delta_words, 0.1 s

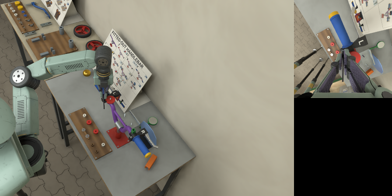R -76 1008 805, 0 100 0, 99 0 15, 4. Base. Camera 1263, 11 78 62, 99 -14 0

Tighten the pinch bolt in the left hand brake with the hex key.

R left 2 away 1 cw 29 close 4 B500500500
